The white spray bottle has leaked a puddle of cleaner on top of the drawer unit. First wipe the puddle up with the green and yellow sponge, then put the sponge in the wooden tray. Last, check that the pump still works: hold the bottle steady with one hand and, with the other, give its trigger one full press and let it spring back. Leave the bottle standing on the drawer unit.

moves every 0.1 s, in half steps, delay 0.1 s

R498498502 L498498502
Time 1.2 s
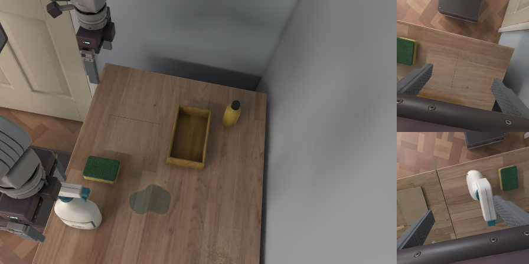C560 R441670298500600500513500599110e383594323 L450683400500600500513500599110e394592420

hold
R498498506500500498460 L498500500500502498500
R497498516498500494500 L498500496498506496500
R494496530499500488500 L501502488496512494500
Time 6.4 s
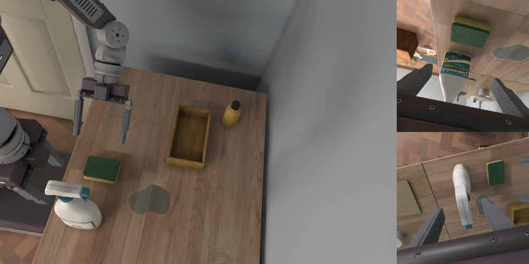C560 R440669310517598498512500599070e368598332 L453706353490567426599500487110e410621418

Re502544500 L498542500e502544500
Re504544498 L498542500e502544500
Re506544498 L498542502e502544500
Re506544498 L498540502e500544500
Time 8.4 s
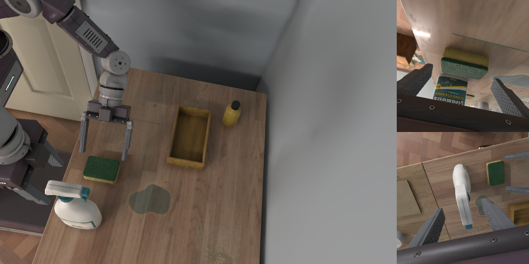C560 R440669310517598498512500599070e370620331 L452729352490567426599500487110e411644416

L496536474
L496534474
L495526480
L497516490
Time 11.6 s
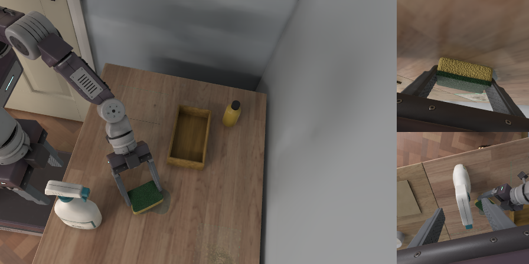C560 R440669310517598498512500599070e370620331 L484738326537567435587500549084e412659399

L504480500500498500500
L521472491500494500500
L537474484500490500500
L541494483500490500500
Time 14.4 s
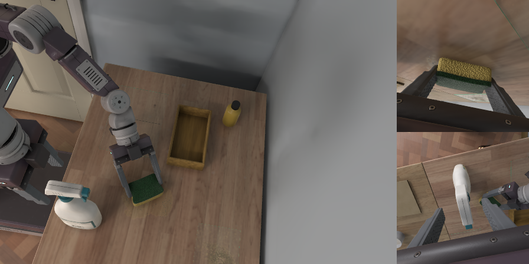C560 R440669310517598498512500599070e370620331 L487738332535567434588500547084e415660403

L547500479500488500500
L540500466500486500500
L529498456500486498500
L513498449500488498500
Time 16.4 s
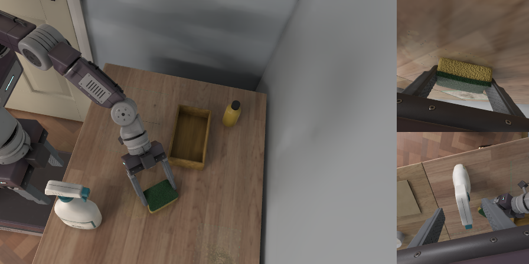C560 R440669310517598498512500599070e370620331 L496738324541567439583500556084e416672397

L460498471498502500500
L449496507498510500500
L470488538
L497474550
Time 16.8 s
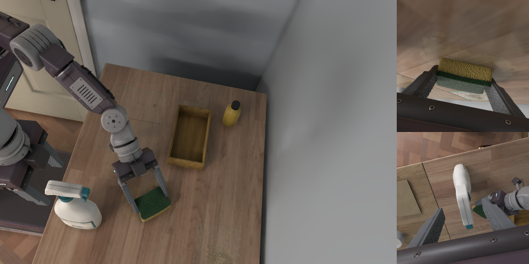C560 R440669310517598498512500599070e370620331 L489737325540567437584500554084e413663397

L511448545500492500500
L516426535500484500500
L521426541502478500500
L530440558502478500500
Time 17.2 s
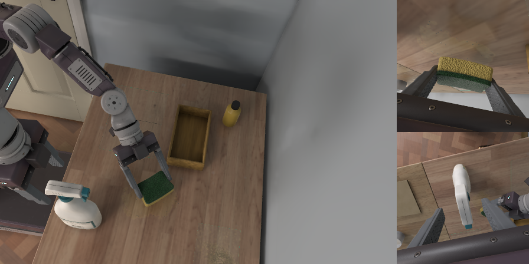C560 R440669310517598498512500599070e370620331 L493725332546567441579500562084e411653402

L541462575500478500500
L547480583500478500500
L538490570500484500500
L523494548500490500500
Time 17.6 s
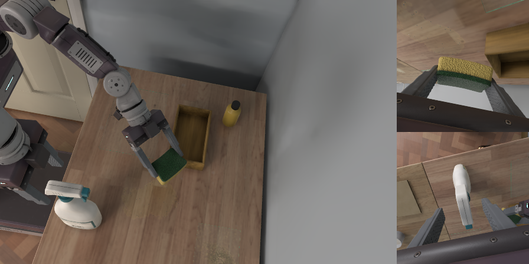C560 R440669310517598498512500599070e370620331 L502719348554567448569500572084e411649408

L509496523500494500500
L502496508
hold
hold
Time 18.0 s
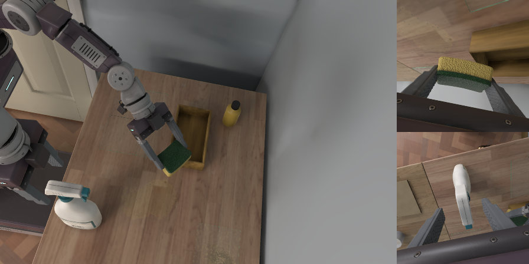C560 R440669310517598498512500599070e370620331 L503719350555567450567500574084e412649409

hold
L502498508502496502500
L507496516504490504500
L514494531505482508500
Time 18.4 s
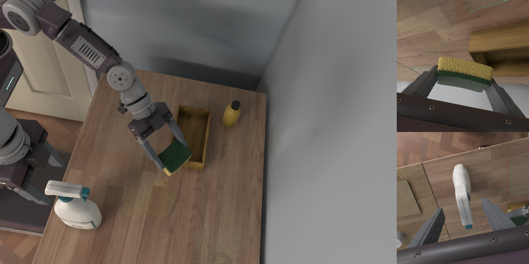C560 R440669310517598498512500599070e370620331 L504719352555568453565500576084e412649408

L521494545507474512500
L527494556507470512500
L528496558507466508500
L530496558506466504500
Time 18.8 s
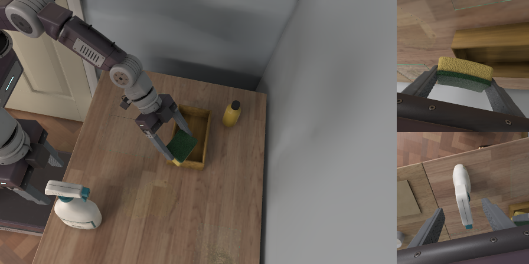C560 R440669310517598498512500599070e370620331 L509718362557575468548501588084e413651409

L530498558502466498500
L532504558499466490500
L531506556497466486500
L527512548495470484500
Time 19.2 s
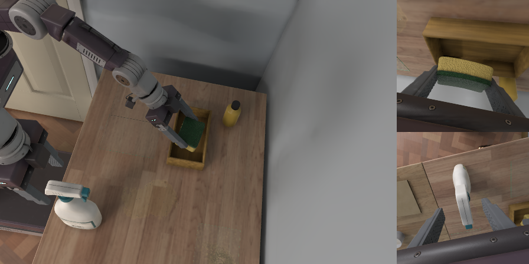C560 R440669310517598498512500599070e370620331 L516719374567572483526499597084e414652409

L522522537495476486500
L513536523497486492500
L505546510500494496500
L500554504500498498500
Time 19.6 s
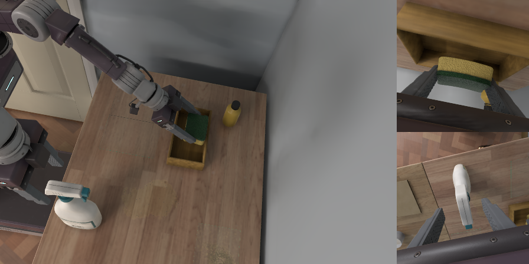C560 R440669310517598498512500599070e370620331 L520726379573567489514500599084e415655409

L498552502
L498538502
L498522502500500500526
L498510500
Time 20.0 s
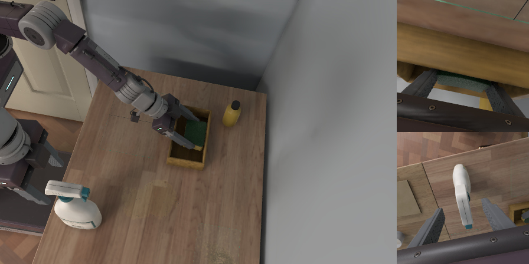C560 R440669310517598498512500599070e370620331 L520735379573567489514500599104e417660408

L496504502
hold
hold
hold
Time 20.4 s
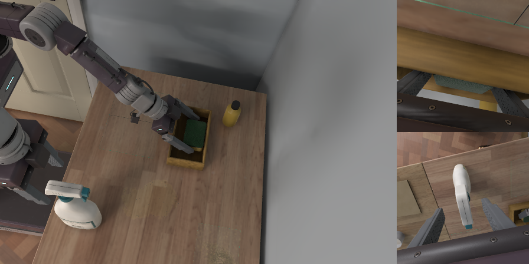C560 R440669310517598498512500599070e370620331 L520736379573567489514500599110e417660408

hold
hold
R498498502500502500500 L496484502
L492468502
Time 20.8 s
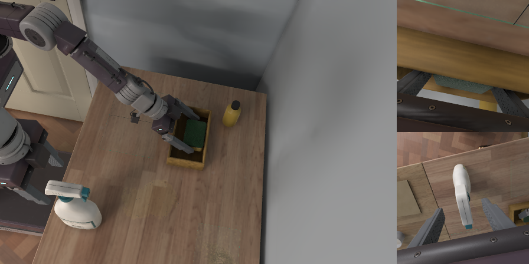C560 R440669310517598498512500599070e370620331 L520735379573567489514500599110e417660408

L486444501
R496498500 L480428499502504502500
L471436488504512506500
L459456475505522510500
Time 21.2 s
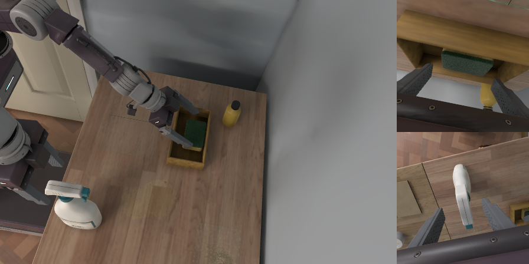C560 R440669310517599498512500599070e370620331 L516722378572568487518499598110e413650409

L452470467507530514500
L448478463507534516500
L446482461507536516500
L444482458507538516500
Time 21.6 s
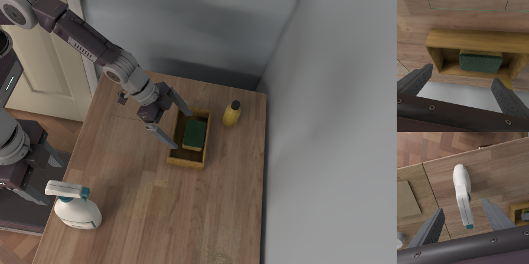C560 R440669310517599498512500599070e370620331 L505717369558577475543497590110e409645410

L442480458505538514500
L442480458501536512500
L444478458497534510500
L446478459496534506500
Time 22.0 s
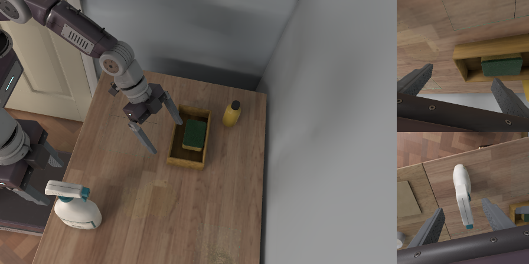C560 R440669310517599498512500599070e370620331 L495713362546581464562500579110e407641411

L446478459492534503500
L444478458488534501500
L444476458484532497500
L445474456480530495500
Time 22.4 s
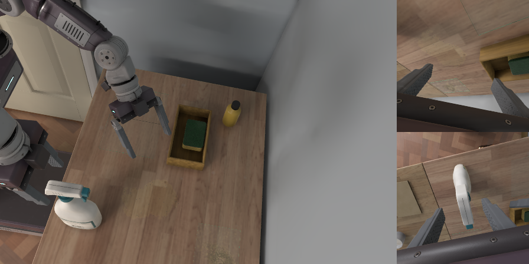C560 R440669310517599498512500599070e370620331 L484708353536578448579505561110e403637412

L445474456476530495500
L445474456474530492500
L447472457472530492500
L446472459472530492500
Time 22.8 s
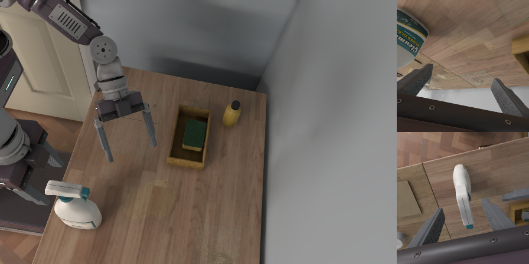C560 R440669310517599498512500599070e370620331 L473703343526565429590509542110e401633414

L444472458473530490500
L444472458471530490500
L444470458471530490500
L444470460473528490500
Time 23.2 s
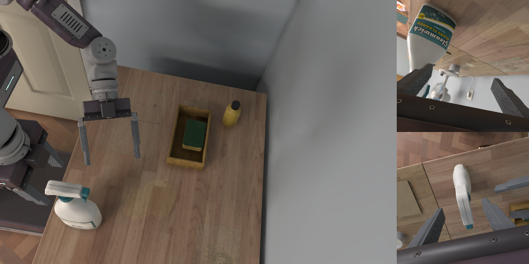C560 R440669310517599498512500599070e370620331 L462697334514548413597509520110e401633415

L442470460473528490500
L442472462472530492500
L444472462472530492500
L448474467474526492500
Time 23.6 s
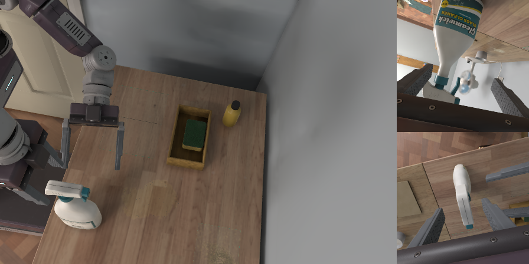C560 R440669310517598498512500599070e370620331 L450691326497530405600504499110e403636412

L457478475480520493500
L471486486488514495500
L484492493
L494496500498502500500
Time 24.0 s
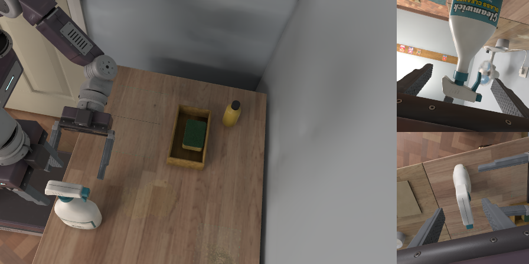C560 R440669310517598498512500599070e370620331 L444688321488521403599500488110e404638410

L498498502
hold
hold
R500506502 L498500496
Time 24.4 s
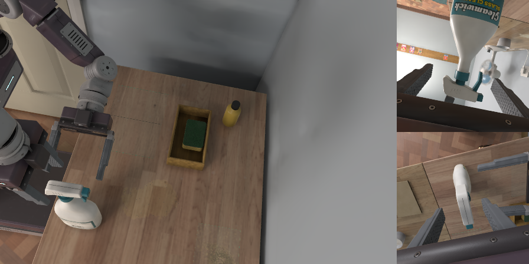C560 R440669310517599498512500599070e370620331 L444688321488521403599500488110e404639410

R502516502 L497502488
R504530502 L495504478
R506542500 L494506468
R506550500 L494506462
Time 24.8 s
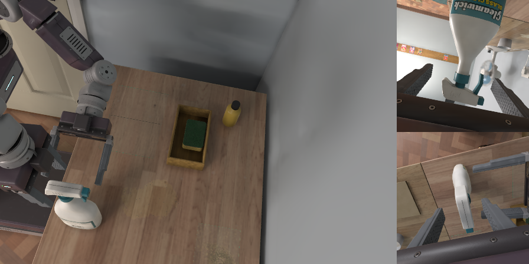C560 R441675310517599498512500599070e370620331 L444689317488521403599500488110e404640408

R508552500 L492508459
R508552500 L492506459
R506548500 L494506464
R504534500 L496504474
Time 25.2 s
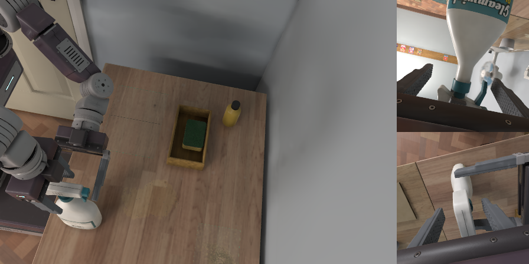C560 R443688309517599498512500599070e371620331 L443691307488521403599500488110e405644403

R502520502500500498460 L497502486
R500508504500500500460 L496500494
R498500504500500500460
R500498502498500500463
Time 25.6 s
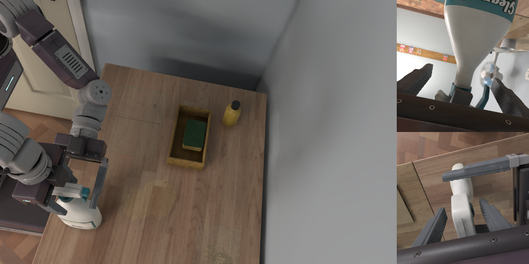C560 R443689310517599498512500599032e371620331 L442692305488521403599500488110e405645401

hold
hold
R498498500500500500491 L498498502
hold
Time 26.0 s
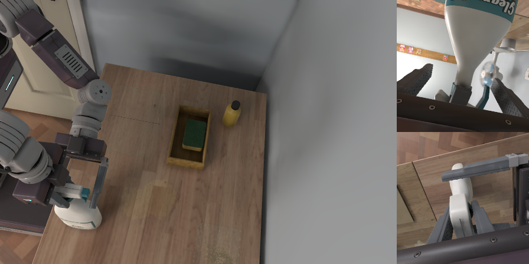C560 R444689310517599498512500599033e371620331 L442692306488521403599500488110e405645401

hold
hold
L496498502
L492498503
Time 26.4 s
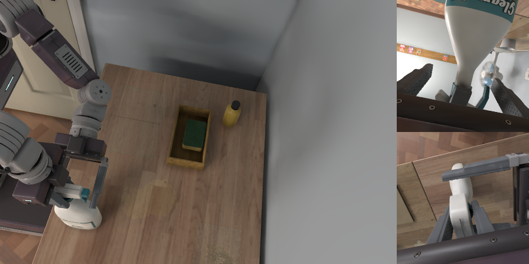C560 R444689310517599498512500599032e371620331 L442692306488521403599500488110e404644402

L484498503
R500500500 L478498505
R502500500 L476498505
R504500500 L474498504
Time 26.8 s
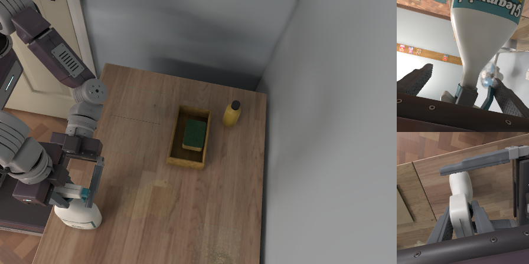C560 R443689310517599498512500599033e372620331 L439692306489521403599501489110e403642402

R506498500 L478496505
L482494503
R506498498
hold
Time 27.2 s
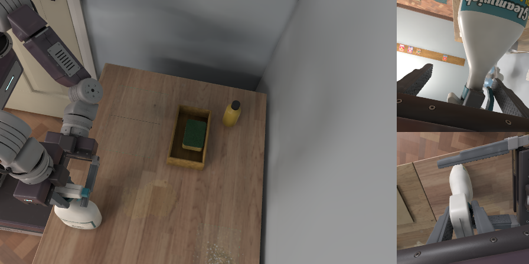C560 R443690310516599498512500599033e372621331 L437692306489521403599501489110e402641402

L488496503
hold
hold
R506498500 L492496503
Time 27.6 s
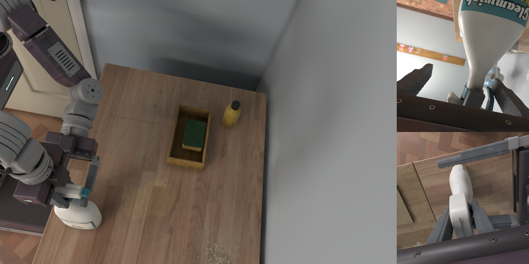C560 R443690310515599498512500599033e372621331 L437692306489521403599501489110e402641402

R504498500 L496496502
R502498500 L504496500
R500498500 L512496499
L516496499
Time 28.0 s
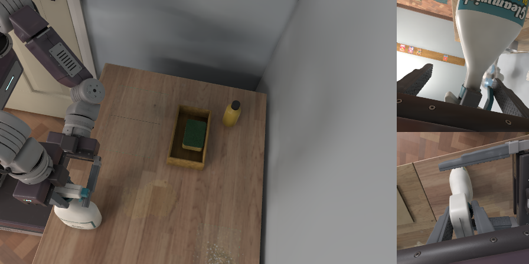C560 R443689310516599498512500599032e372621331 L439692306488521403599501488110e403642402

L518498501
L517496515
L514492529
L508490541
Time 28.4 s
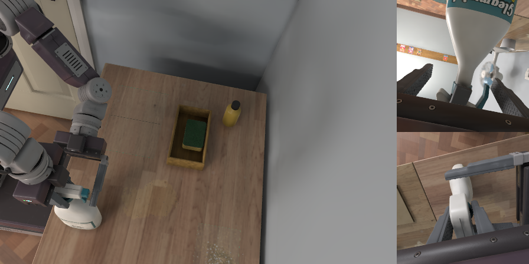C560 R443689310516599498512500599033e372621331 L443691309488521403599500488110e405643403

R498498502498500498540 L505488546
R498498502498500498540 L503486548
R498498502500500498539 L503488546
L503490546
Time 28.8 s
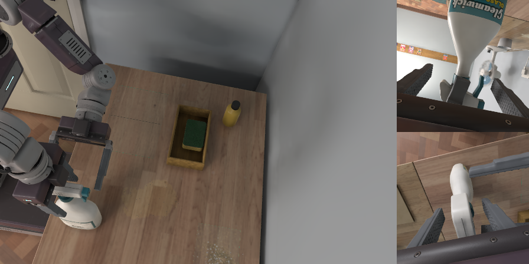C560 R443690310517599498512500599072e371620331 L444689318489521403599500488110e404640409

L503490548
R498494502 L503488546
R496486502 L503490542
R494474502 L502492530
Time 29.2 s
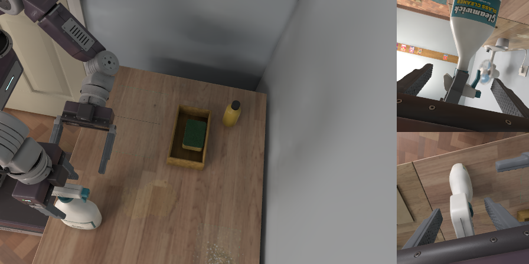C560 R443688310517599498512500599079e371620331 L445687327489521403599500488110e404637414

R492462502 L501494520
R490450503 L499496510
R488440503
R486436503
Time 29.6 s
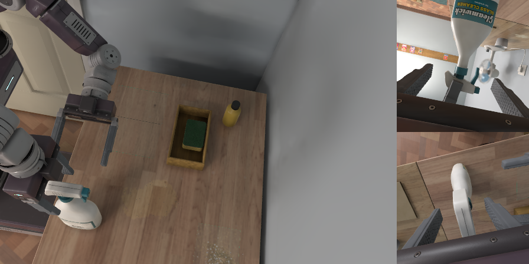C560 R442679310517598498512500599079e370620331 L446687330488521403599500488110e404637415

R488436503
R488444503
R490456501
R494472502
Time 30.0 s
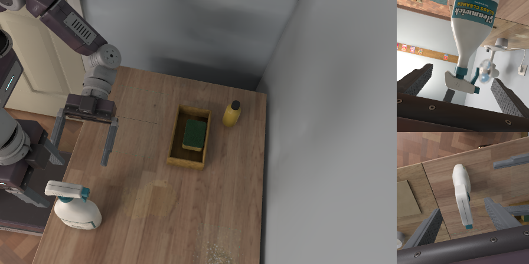C560 R439666310517598498512500599079e370620331 L446687330488521403599500488110e404637415

R496482502
hold
hold
hold
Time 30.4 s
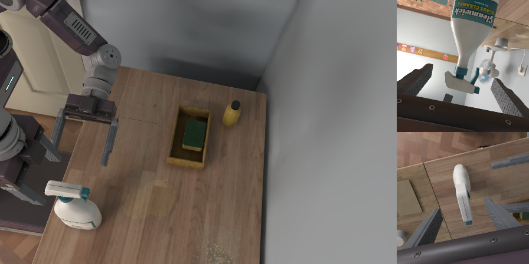C560 R439665310517598498512500599079e371620331 L446687330488521403599500488110e404637415

hold
hold
hold
hold
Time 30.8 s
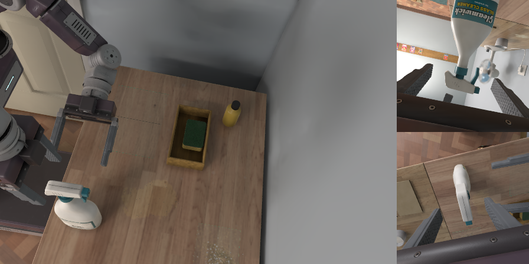C560 R439665310517599498512500599079e371620331 L446687330488521403599500488110e404637415

hold
hold
hold
hold
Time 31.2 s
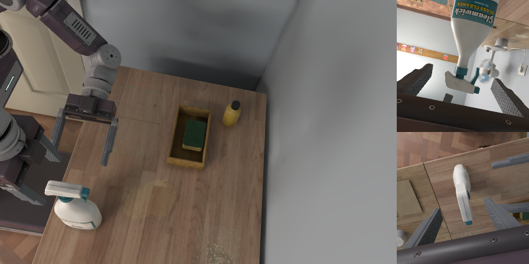C560 R439665310517599498512500599079e371620331 L446687330488521403599500488110e404637415

hold
hold
hold
hold
